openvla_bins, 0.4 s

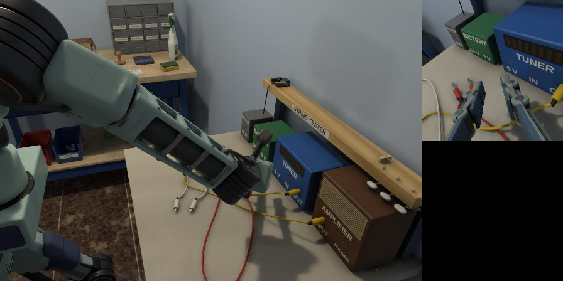R 116 68 794, 28 2 96, 94 21 -28, 28. Camera 1390, 1 -85 -53

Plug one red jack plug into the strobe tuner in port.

115 121 144 85 96 121 51
